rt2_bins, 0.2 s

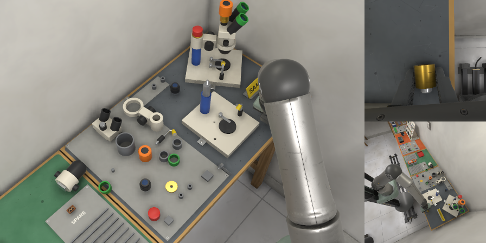R 395 -412 14, 3 -34 -94, -100 -7 0, 29. Base. Camera 113 361 1118, 37 -42 -83, -74 -67 1

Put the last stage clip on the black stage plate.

0 128 128 129 128 128 128 255 128 128 128
